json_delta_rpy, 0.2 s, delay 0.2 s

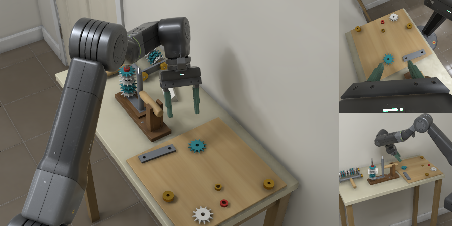R 636 49 120, -37 -40 -84, -74 68 0, 66. Camera -207 -527 1102, 58 43 -70, 59 -80 0

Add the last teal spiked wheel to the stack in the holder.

{"arm": {"position": {"x": -1.3, "y": -19.7, "z": -22.9}, "rotation": {"roll": -0.1, "pitch": 0.2, "yaw": -4.6}}}
